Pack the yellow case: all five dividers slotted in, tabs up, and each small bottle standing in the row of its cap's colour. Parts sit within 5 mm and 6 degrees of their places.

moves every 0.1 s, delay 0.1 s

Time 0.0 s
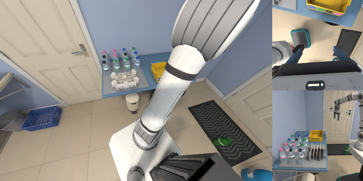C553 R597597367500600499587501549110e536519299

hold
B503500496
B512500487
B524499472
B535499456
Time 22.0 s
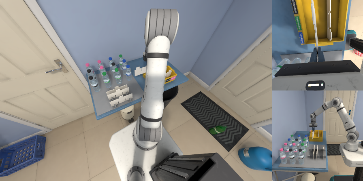C553 R533636418501600501543500410003e525532336

R550499525
R547501523
R536506518
R524510511
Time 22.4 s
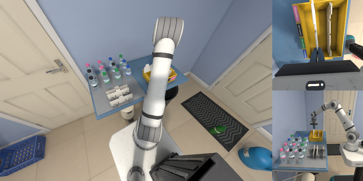C553 R553636428503600501543500410003e534539344

R511511505
R504510502
R500507500
hold
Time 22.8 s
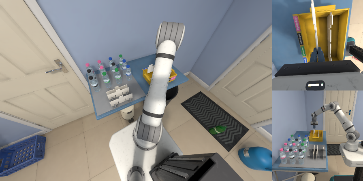C553 R560641431503600501543500410003e537543348

hold
hold
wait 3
R499499500
hold
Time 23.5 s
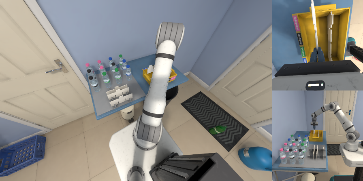C553 R560642431503600501543500410003e537543348

R499500501
R499502500
R499504500
R500505500
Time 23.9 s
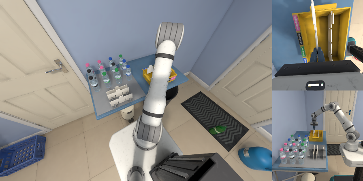C553 R559642431503600501543500410003e537543348

R500505500500499501500
R499503499
R499502499499500501500
R500503500498500502500
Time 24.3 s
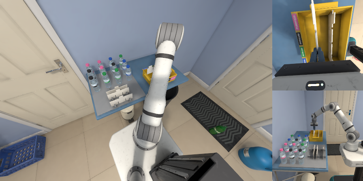C553 R559644431502600501544500410003e537544349

R501505501498500503500
R501505500
R501504500
R500505500
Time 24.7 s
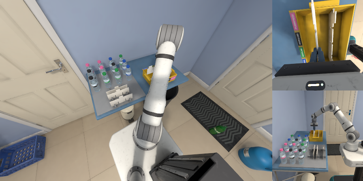C553 R559646431499600499543500410003e538546350

R500505500
hold
hold
hold
hold
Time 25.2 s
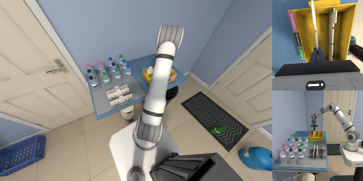C553 R559647431499600499543500410003e538546351

R500506500
R500513500
R500520500
R500521500
R500522500
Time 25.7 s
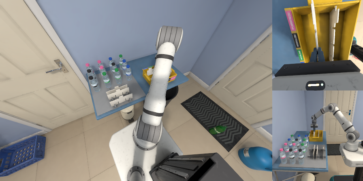C553 R559653431499600499543500410003e539549353

R500520500
R500515500
R500510500
R500507500
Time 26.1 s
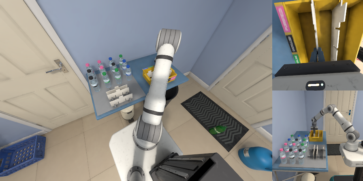C553 R559660431499600499543500410003e540551355

R500506500500500500521
hold
R500501500
hold
